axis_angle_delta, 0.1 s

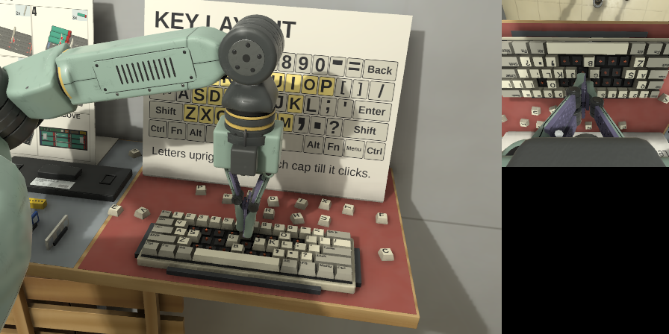R 490 -350 49, 0 0 -100, 20 98 0, 0. Camera -89 -306 474, 86 -7 -50, -6 -100 4

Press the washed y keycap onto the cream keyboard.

position: 0.0 0.0 -0.5
